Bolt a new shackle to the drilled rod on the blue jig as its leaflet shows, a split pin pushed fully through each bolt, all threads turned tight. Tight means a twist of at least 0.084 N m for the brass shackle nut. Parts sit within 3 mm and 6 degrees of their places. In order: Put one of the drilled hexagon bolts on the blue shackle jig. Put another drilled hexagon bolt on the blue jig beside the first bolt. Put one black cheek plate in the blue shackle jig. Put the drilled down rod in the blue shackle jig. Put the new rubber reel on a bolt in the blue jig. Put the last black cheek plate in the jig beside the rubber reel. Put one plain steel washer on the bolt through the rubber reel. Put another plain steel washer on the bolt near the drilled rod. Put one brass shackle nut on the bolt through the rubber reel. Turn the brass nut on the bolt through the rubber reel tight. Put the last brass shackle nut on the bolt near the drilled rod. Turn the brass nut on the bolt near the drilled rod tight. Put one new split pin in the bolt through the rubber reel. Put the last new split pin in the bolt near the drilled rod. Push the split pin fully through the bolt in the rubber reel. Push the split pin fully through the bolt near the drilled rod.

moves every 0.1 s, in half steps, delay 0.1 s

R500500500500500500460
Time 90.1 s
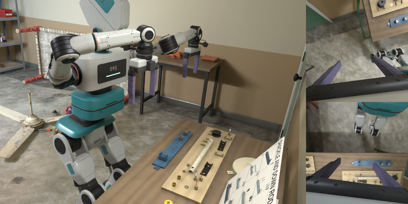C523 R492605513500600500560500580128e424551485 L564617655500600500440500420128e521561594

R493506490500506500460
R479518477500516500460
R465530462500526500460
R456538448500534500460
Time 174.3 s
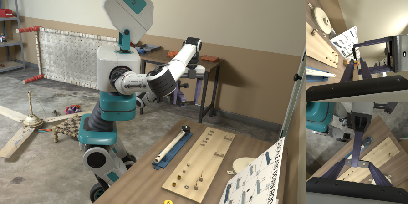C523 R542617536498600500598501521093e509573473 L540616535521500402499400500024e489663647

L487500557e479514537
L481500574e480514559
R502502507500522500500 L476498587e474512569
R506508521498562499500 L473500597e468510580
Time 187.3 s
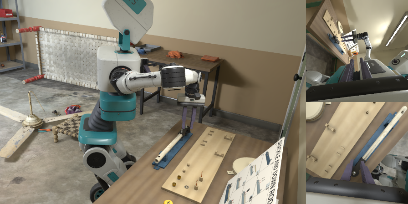C523 R550656542500600501400500509028e515573477 L500616636521500402499400500024e422656695

R490498376497532501500e411576421
R490500374496532501500e409574437
R490500376497530501500
R490502376497530501500
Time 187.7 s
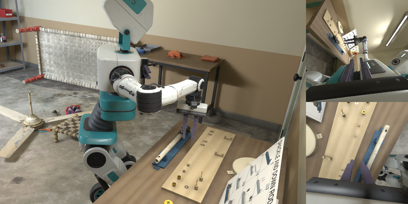C523 R547655515500600501405500532028e494590462 L500616636521500402499400500024e422656695

R490504376498530499500
R490504376497530501500
R490506376497530501500
R490508376496532501500
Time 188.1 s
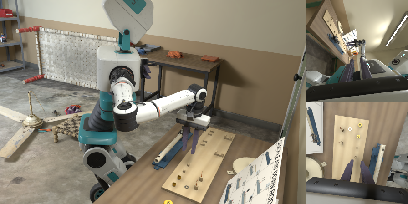C523 R545656489500600502416499554028e477603459 L500616636521500402499400500024e422656695

R490508380496536501500
R492508394497536501500
R493510411497536501500
R496512433496538501500e487514502
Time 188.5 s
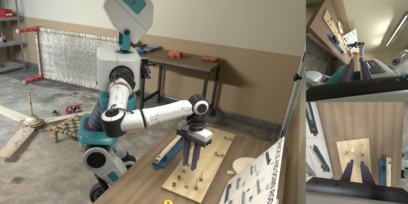C523 R542658466500600501433499574028e469607459 L500616636521500402499400499024e422656695

R499512453496536499500
R500508477498522499500
R499502491
hold
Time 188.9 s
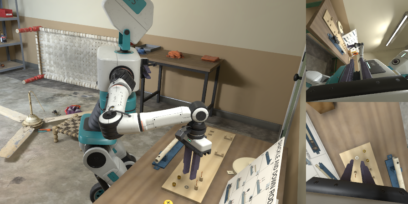C523 R542660460500600500447500585028e468609459 L500616636521500402499400499024e422656695

hold
hold
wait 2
R500504500500470500500
R498508499500440500500
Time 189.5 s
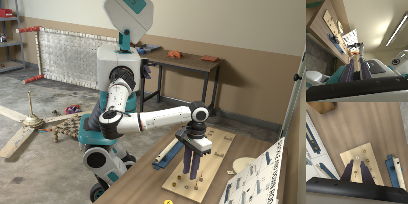C523 R542660460500600500440500580028e468609459 L500616636521500402499400499024e422656695

R496510499500428500500
R497510497500428500500e496504501
R499510497500428500500e497506501
R499512497500428500500e496504501
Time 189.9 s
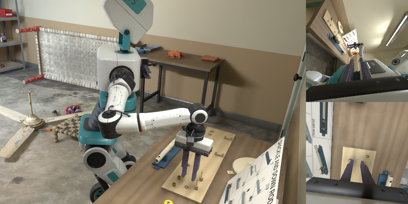C523 R541662459500600500407500536028e467609459 L500616636521500402499400499024e422656695

R498514499500428500500e496502501
R498514499500428500500
R498514499500428500500
R498516499500428500500
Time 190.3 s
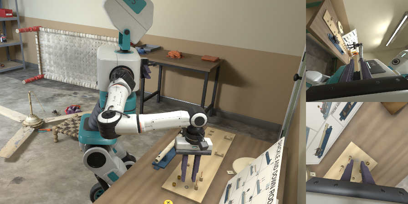C523 R540666459499600500402499482028e466609459 L500616636521500402499400499024e422656695

R500516500501428498500e496504501
R500518500501430498500e497506501
R500520500500440500500e496504501
R500522500500452500500
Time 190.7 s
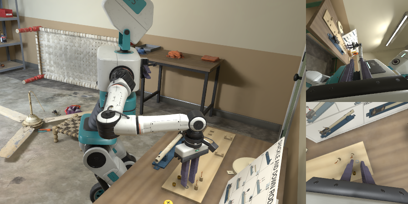C523 R540670459500600500423500436028e466609459 L500616636521500402499400499024e422656695

R500522500500472500500
R498518499500490500495
hold
R500502500
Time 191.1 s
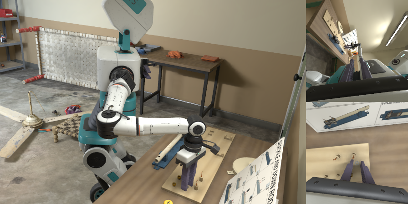C523 R540673459500600500432500426028e465609459 L500616636521500402499400500024e422656695

hold
R500502500500502500495
hold
R498502499500500500495
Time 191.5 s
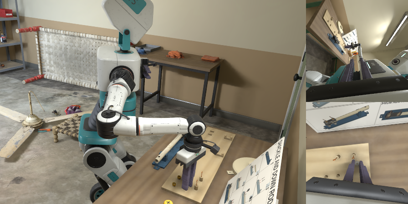C523 R541673459500600500432500427018e465609459 L500616636521500402499400499024e422656695

hold
R500502500500500500495
hold
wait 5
R500482500
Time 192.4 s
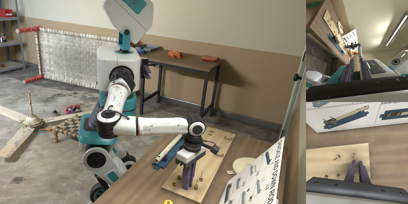C523 R540673459500600500432500427014e465609459 L500616636521500402499400500024e422656695

R501460504500496500500
R502446526500476500500
R501444551499456502500
R502450579499452502500e522496499
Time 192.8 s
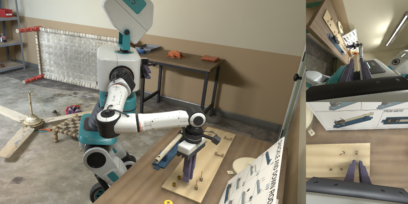C523 R541663464500600499445500416014e467607459 L500616636521500402499400500024e422656695

R505458601502456501500
R506466612502460501500
R503472615502462501500
R504476618502466501500
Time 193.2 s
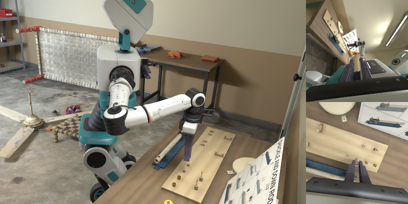C523 R542655488501600499475499403014e475603458 L500616636521500402499400499024e422656695

R504480618502468501500
R506484618502468501500
R505486620504468501500
R505488620504468501500
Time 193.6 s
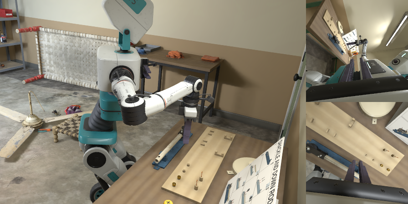C523 R543651514500600499499499400014e491593461 L500616636521500402499400499024e422656695

R505492620503466499500e588438541
R506498618503462499500
R506502612502460501500
R504512599504458501500
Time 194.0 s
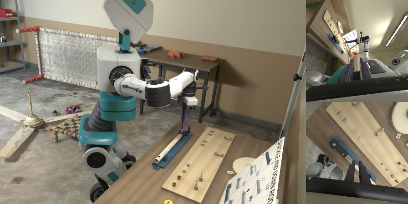C523 R544650539500600498528498404014e511580472 L500616636521500402499400499024e422656695

R504522580504458499500
R502530549504466499500
R503532522502476501500
R502520507
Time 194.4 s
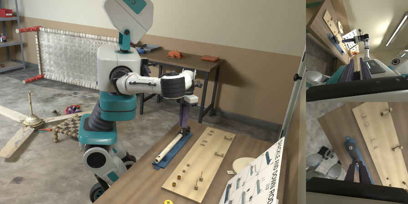C523 R545656550500600500552500414014e521579480 L500616636521500402499400499024e422656695

hold
R500500500501500498500
hold
hold
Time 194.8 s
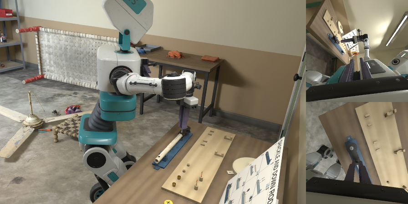C523 R545657550500600500553500415014e521579480 L500616636521500402499400499024e422656695

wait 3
R500510500
R500518500e502500501
R500522500e502500501
R500520500
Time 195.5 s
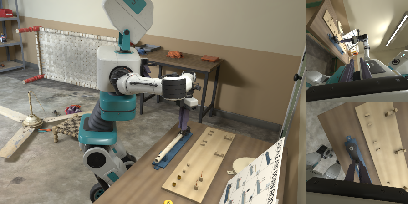C523 R545659550500600500553500415014e521579480 L500616636521500402499400499024e422656695

R500520500
R500516500
R500510500
hold
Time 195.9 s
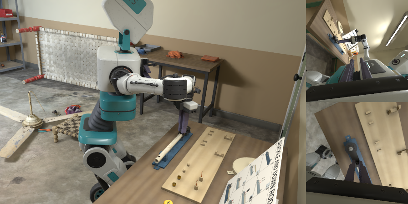C523 R545663550500600500553500415014e522580480 L500616636521500402499400500024e422656695

hold
R500502500502500501514
hold
hold
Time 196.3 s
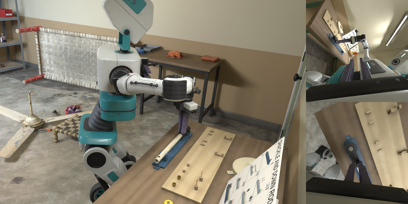C523 R545663550500600501553500415024e522581480 L500616636521500402499400499024e422656695

hold
hold
hold
R501480496500506500500
R500462487500514500500
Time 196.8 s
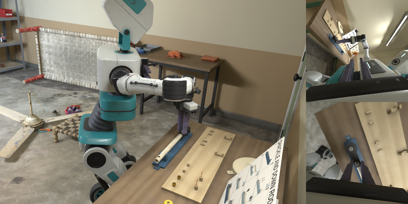C523 R545661550500600501551500414028e521580480 L500616636521500402499400500024e422656695

R493464458500530500497
R487478421499542502500
R484490393499544502500
R484494380498540499500
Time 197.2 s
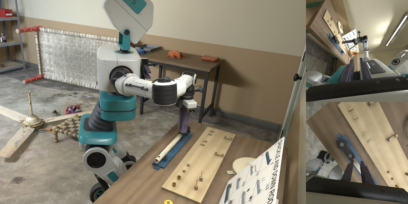C523 R543656535500600501526501403025e507585468 L500616636521500402499400500024e422656695

R481498377497536501500
R481500377497534501500
R482504373497532501500
R482504373497532501500e401560485
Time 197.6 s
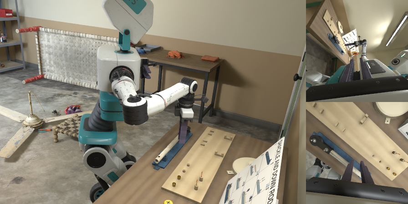C523 R538656508500600501499501400025e482599459 L500616636521500402499400500024e422656695

R481506375497534501500e415558496
R484510380497534501500
R486512394497534501500e440522503
R487512409496534501500e453496501
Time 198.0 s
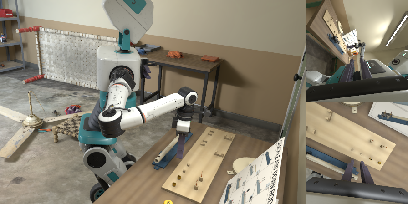C523 R534658483500600502474502404025e465608459 L500616636521500402499400499024e422656695

R492514432496536501500e470490500
R495514454498534499500
R498508476498522499500
hold
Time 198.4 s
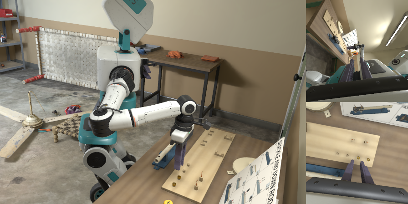C523 R532660472500600501452501412025e460608459 L500616636521500402499400499024e422656695

hold
hold
hold
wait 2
R505512498500502500500
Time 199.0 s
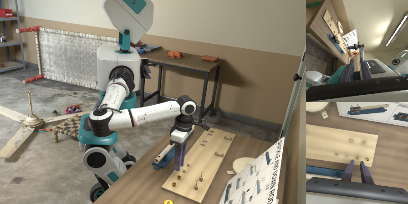C523 R532660472500600500452500412025e460607459 L500616636521500402499400499024e422656695

R508522494500506500500
R508530494500508500500
R506532496500508500500
R503532499
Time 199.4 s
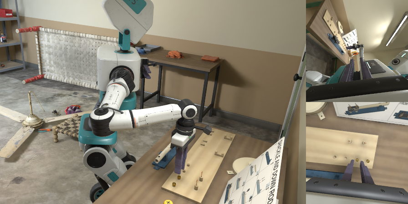C523 R534665471500600500448500414025e460607459 L500616636521500402499400499024e422656695

R501528498500502500500
R500522500
R500514500
R500508500
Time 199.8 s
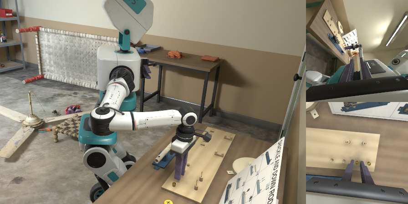C523 R534671471499600500447500415025e460606459 L500616636521500402499400499024e422656695

hold
hold
R500500500500500500475
hold
hold
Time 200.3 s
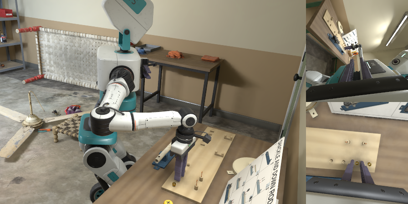C523 R534672471499600500447500415025e460606459 L500616636521500402499400499024e422656695

hold
hold
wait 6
R500478500e502508501
R499458502500494500500
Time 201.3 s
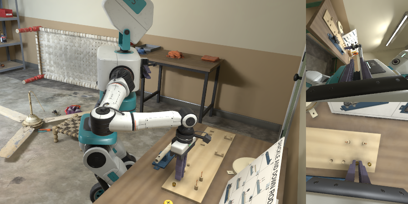C523 R534671471499600500447500415012e460607459 L500616636521500402499400499024e422656695

R500462506500462500500
R504474514500426500500
R506480525500410500500e515498499
R506482538500404500500
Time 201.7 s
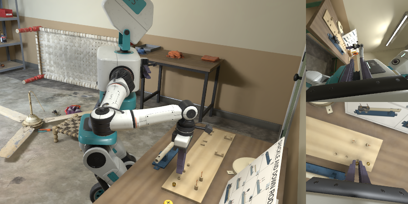C523 R535663473500600500482500402012e462606459 L500616636521500402499400499024e422656695

R510482552502402501500
R510482563502402501500
R513482572502402501500e541486497
R514482581502402501500e551484499
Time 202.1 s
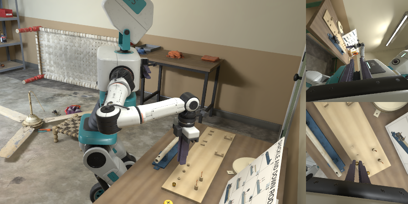C523 R537659485500600500554500416012e469603458 L500616636521500402499400500024e422656695

R516482588502404501500
R517484592503404499500
R516486596503402499500
R516486601501402498500
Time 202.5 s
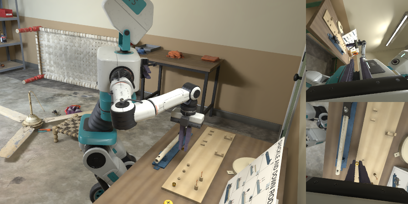C523 R541656504500600500597500474012e484597459 L500616636521500402499400499024e422656696

R518486601500404500500e590456529
R520488602502404501500e591452536
R519490599502404501500e589456543
R517492599502402501500e586464551
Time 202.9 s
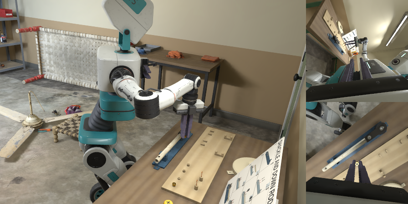C523 R545653527500600499588500547012e505587467 L500616636521500402499400499024e422656695

R518494595503402499500e579470554
R516496590503404499500e571476558
R514498581503404499500e561480557
R513500574502402501500
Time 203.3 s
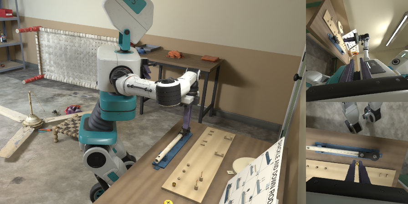C523 R549652547500600500533500594012e521581480 L500616636521500402499400499024e422656695

R512502563502402501500
R511506554503402499500
R509508541503402499500
R505512529501406498500e519500525
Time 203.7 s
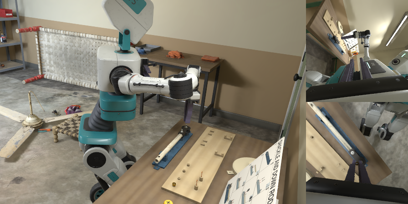C523 R551653561500600501460499591012e530582489 L500616636521500402499400499024e422656695

R503518516501430498500e511502517
R502520507501456498500
R500516500500478500500
hold
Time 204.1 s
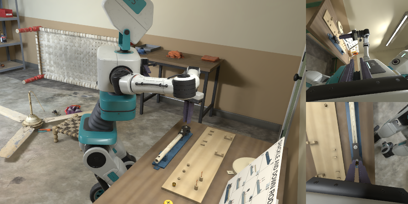C523 R552656564500600501423500563012e532583491 L500616636521500402499400499024e422656695

R500500500
hold
hold
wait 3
R500504500500474500500
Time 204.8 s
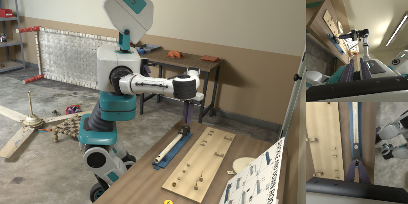C523 R552657564500600500422500563012e532583491 L500616636521500402499400499024e422656695

R500508500501454498500
R501514498501462498500
R501516498500478500500
R500518500
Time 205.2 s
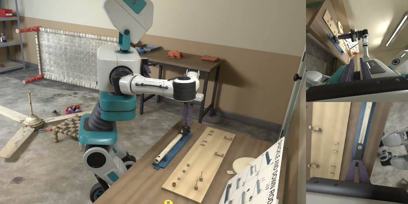C523 R552659564500600500408500540012e532585491 L500616636521500402499400499024e422656695

R500516500500498500500
R500508500
hold
hold
R500504500500548500500
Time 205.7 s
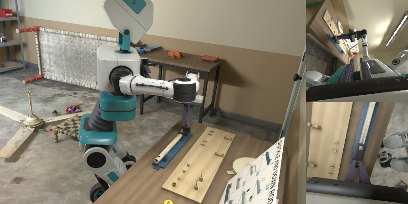C523 R552661564500600500408500539012e532586491 L500616636521500402499400499024e422656695

R500506500500594500500e500496500
R500506500500610500500
R500506500500612500500
R500506500500612500500e501492504
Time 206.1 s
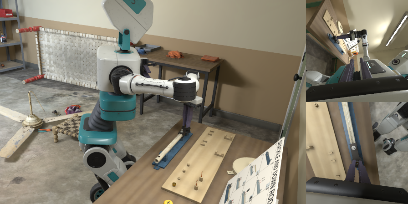C523 R552661564501600500451500587012e533585491 L500616636521500402499400499024e422656695

R500506500500612500500
R500506500500612500500
R500506500502612501500
R500506500502612501500e501494504
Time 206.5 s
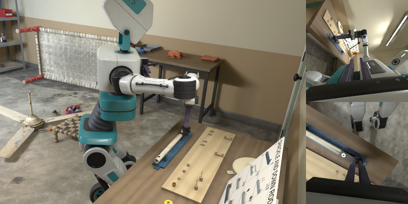C523 R552661564501600500532500595012e533584492 L500616636521500402499400500024e422656695

R500506500500612500500
R500506500500612500500
R502506501500612500500
R502506501500612500500e501494503
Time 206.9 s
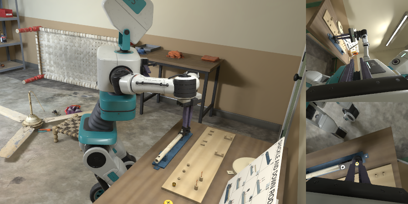C523 R552661564501600500592500539012e533583493 L500616636521500402499400499024e422656695

R500506500500612500500
R500506500502612501500
R500506500502612501500e498496499
R501504498500612500500
